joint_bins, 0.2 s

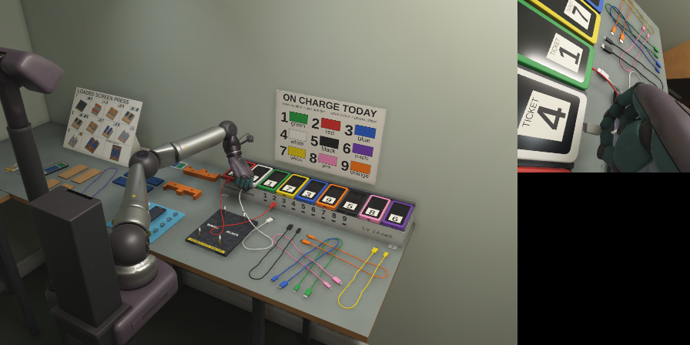R joints -33 79 -88 54 46 99 80, 626 -26 890, -12 11 -99, -32 -95 -7, 0, tips 13 41 107, 19 52 109, 7 45 62, -10 44 56, -22 42 51. Torso joints 595. Base. Camera -621 -797 1802, 76 42 -49, 49 -87 0

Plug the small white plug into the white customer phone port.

122 127 127 139 127 124 124 0 128 128 128 128 128 128 128 128 128 128 128 128 128 128 128 128 128 128 128
